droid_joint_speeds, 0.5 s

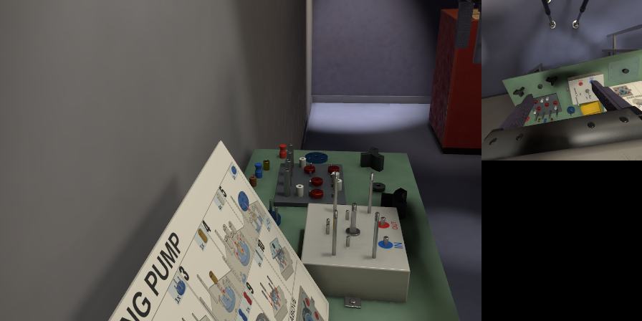R joints -46 118 54 114 48 107 96, 540 -131 1193, 0 0 -100, 0 100 0, 110. Torso joints 624. Base. Camera 755 677 1348, 18 -90 -40, -98 -18 -5

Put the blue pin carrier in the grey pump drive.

[0.01, 0.00, 0.02, -0.01, 0.01, 0.00, 0.01, 0.00, 0.000, 0.053, -0.016, -0.006]
